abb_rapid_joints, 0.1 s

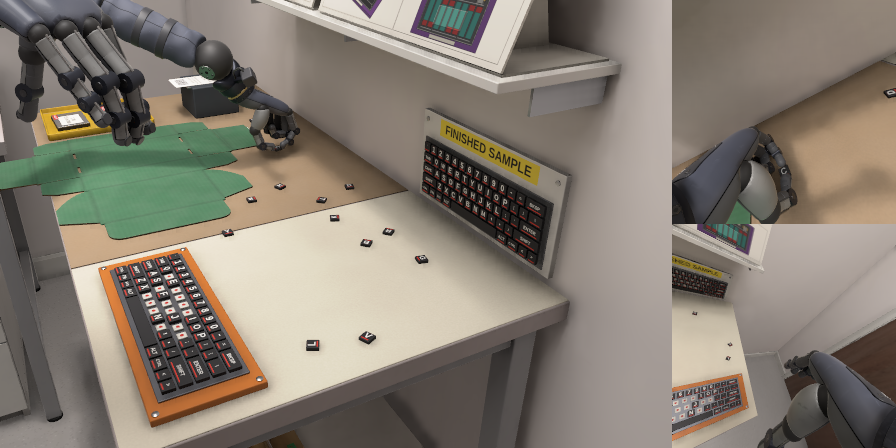R joints 110 13 -81 96 -106 96 -99, 517 35 313, 0 0 -100, 100 0 0, 96, tips 15 -12 123, 21 106 124, 4 106 125, -13 107 122, -28 104 102. L joints 80 101 -105 86 64 -34 61, 390 711 11, 11 -8 -99, -59 -81 0, 4, tips 18 -32 107, 18 -58 108, 7 -44 72, -9 -41 64, -21 -39 58. Torso joints 680. Base. Camera 891 -382 485, -29 83 -47, 95 32 0
T_ROB_R: MoveAbsJ [109.9,13.4,-81.2,96.4,-106.0,96.4,-99.2], vmax, fine, tool0;
T_ROB_R: g_MoveTo 96.0;
T_ROB_R: Set_thumb [14.9,-12.0,123.1];
T_ROB_R: Set_index [21.1,105.6,124.2];
T_ROB_R: Set_middle [4.0,106.3,125.3];
T_ROB_R: Set_ring [-12.5,106.7,121.6];
T_ROB_R: Set_little [-28.1,104.4,102.2];
T_ROB_L: MoveAbsJ [79.8,100.5,-105.2,85.6,63.9,-34.1,60.8], vmax, fine, tool0;
T_ROB_L: g_MoveTo 4.2;
T_ROB_L: Set_thumb [18.4,-32.1,106.6];
T_ROB_L: Set_index [18.5,-58.5,108.0];
T_ROB_L: Set_middle [6.7,-44.0,71.5];
T_ROB_L: Set_ring [-9.5,-40.5,63.7];
T_ROB_L: Set_little [-21.1,-39.3,57.9];
Set_torso [679.7];
Set_base [0.0,0.0,0.0];

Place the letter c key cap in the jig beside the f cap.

T_ROB_R: MoveAbsJ [110.0,13.4,-81.1,96.3,-105.9,96.4,-99.3], vmax, fine, tool0;
T_ROB_L: MoveAbsJ [82.4,103.7,-102.8,95.7,58.1,-41.7,66.3], vmax, fine, tool0;
T_ROB_L: g_MoveTo 0.0;
T_ROB_L: Set_thumb [17.7,-36.4,104.6];
T_ROB_L: Set_index [19.3,-52.0,105.3];
T_ROB_L: Set_middle [6.7,-44.0,68.5];
T_ROB_L: Set_ring [-9.5,-40.5,60.6];
T_ROB_L: Set_little [-20.0,-39.2,56.0];
Set_torso [678.4];
Set_base [0.1,0.0,0.0];
